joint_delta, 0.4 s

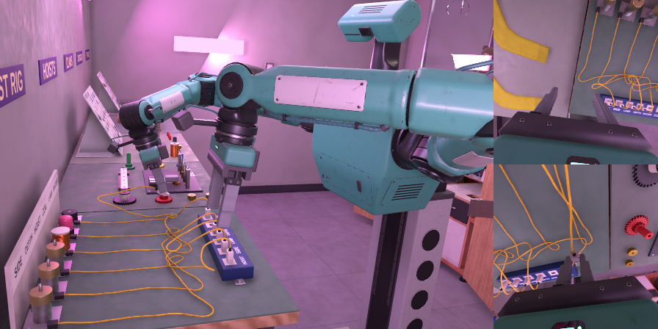R joints 99 42 -103 91 -67 91 -120, 577 -220 102, -31 9 -95, -21 -98 -3, 16. L joints 120 50 -109 106 -78 82 -133, 584 259 219, 15 -2 -99, -11 -99 1, 70. Torso joints 592. Base. Camera 812 877 480, -39 -88 -26, -92 39 6

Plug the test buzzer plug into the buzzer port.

R551525503671374423638484 B500500500
